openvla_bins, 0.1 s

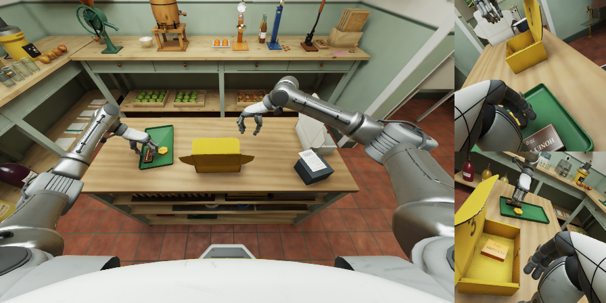R 99 -92 694, -1 72 69, -93 -26 26, 40, tips 14 22 134, 25 79 135, 7 79 135, -11 80 132. L -416 9 789, 3 72 69, -99 12 -9, 51, tips 13 -17 134, 25 -84 135, 6 -84 135, -11 -43 72. Base. Head 0 52. Camera 1475, 0 -61 -79

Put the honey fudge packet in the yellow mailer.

128 128 128 128 128 128 98 128 128 128 128 128 128 128 128 128 128 128 128 128 131 132 128 128 128 124 128 128 128 128 128 128 128 128 128 128 128 128 128 128 128 128 128
